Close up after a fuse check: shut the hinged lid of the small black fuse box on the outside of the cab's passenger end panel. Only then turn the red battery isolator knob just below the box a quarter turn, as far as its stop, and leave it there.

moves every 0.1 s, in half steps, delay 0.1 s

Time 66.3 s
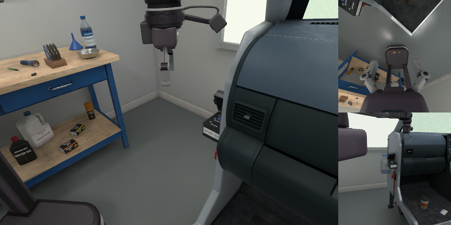C533 R500536342500600500490500400070e475487344

hold
R502500509498500498500
R508500522497498493460
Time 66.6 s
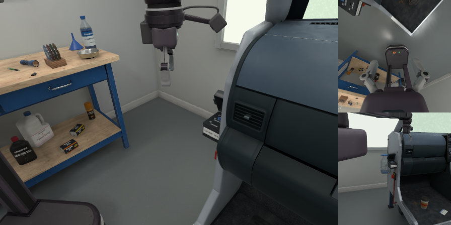C533 R500536342500600500490500400070e475487344

R516498544496494487460
R524498566494492480460
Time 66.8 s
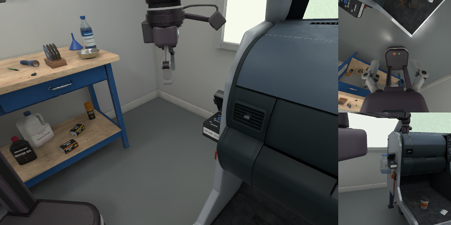C533 R501536346504600499491499400062e475487346

R529496581494492478460
R534494590494492477460
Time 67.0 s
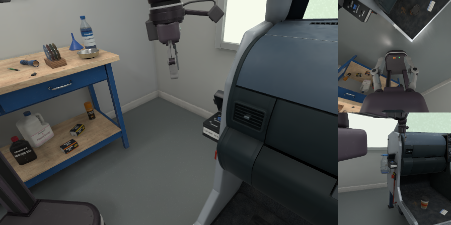C533 R504535354511599496494497400037e474487353

R535492592496492477470
R533490594498492477500
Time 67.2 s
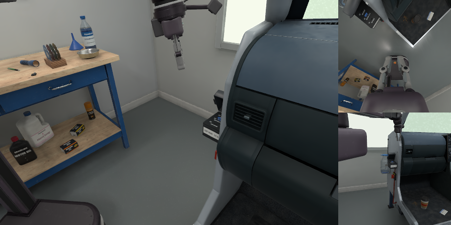C533 R508535364520598494497495400007e474487362

R534490592500492480500
R535490592502494480500
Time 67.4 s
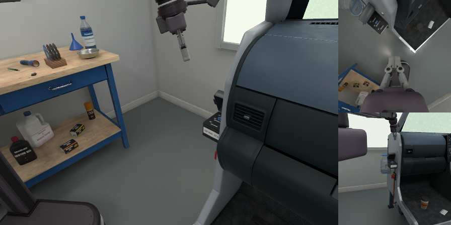C533 R511534374528596494500494400000e473487371

R538490591501494482500
R536490590503494484500
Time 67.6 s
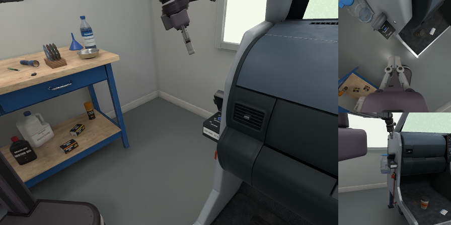C533 R515533384535593495501495400000e474487379

R536490590505496485500
R538490589507498487500
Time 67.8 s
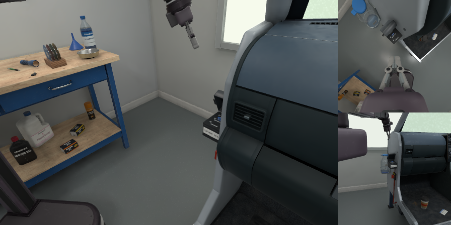C533 R519531394541591497503495400000e475487388

R539492587506500489500
R539492585508502491500
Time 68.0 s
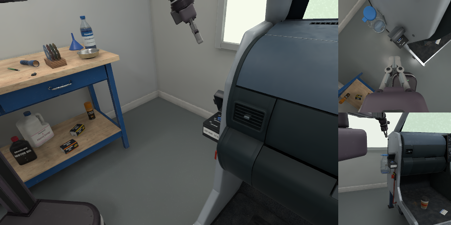C533 R524530404545589499504497400000e478487395

R532494569507502493500
R523496549
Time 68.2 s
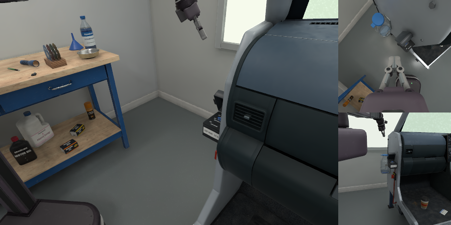C533 R528530413548588501502500400000e481487403

R513498527502500498500
hold
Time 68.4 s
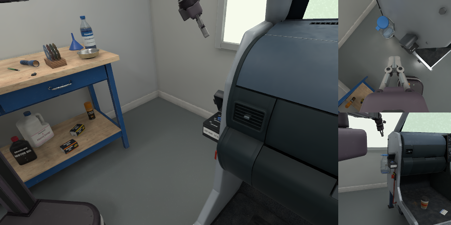C533 R530530418549587502502501400000e483487408

hold
hold
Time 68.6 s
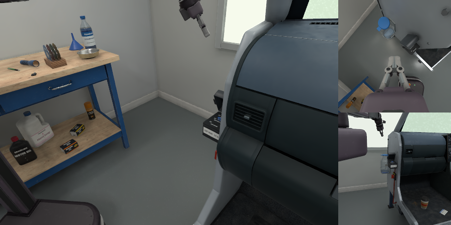C533 R530529418549587502502501400000e484487409

hold
hold
R500506500
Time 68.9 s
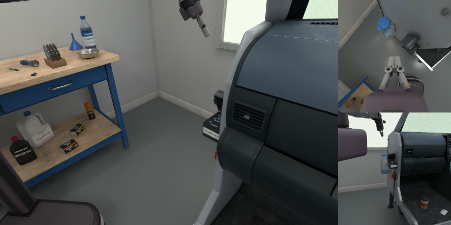C533 R530529418549587502502501400000e484487408

R500514500e500516500
R500526500e500526500
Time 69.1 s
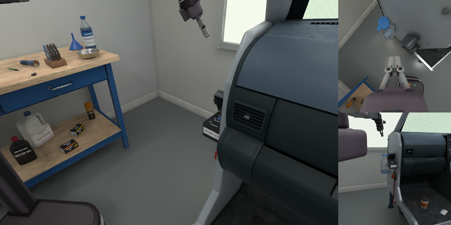C533 R530530418549587502502501400000e484487408

R500534500e500534500
R500544500e502540500
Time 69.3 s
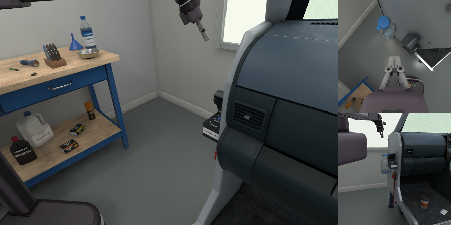C533 R530534418549587502502501400000e484490408

R500550500e504542501
R500556500e506544501
